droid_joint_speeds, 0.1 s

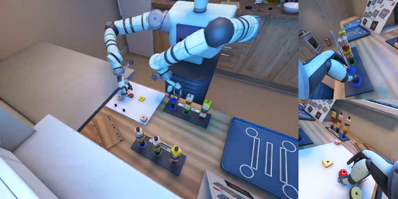R joints 44 78 -45 117 92 -46 46, 470 -213 56, -13 39 -91, 94 34 1, 28, tips 12 11 105, 12 67 105, 6 37 62. L joints 121 15 -111 98 -113 113 -6, 421 39 75, 41 11 -90, 27 -96 0, 12, tips 13 -22 105, 12 -55 105, 5 -37 53. Torso joints 228. Base. Camera 857 199 634, -52 -38 -77, -51 86 -8

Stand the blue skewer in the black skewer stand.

[0.02, -0.01, -0.02, -0.02, 0.01, -0.04, 0.05, 0.64, 0.000, 0.000, 0.000, 0.000, 0.000, 0.000, 0.000, 0.000, 0.000, 0.00, 0.00, 0.00, 0.00, 0.00, 0.00, 0.00, 1.00, 0.000, 0.000, 0.000, 0.000, 0.000, 0.000, 0.000, 0.000, 0.000, 0.000, 0.000, 0.000, 0.00]
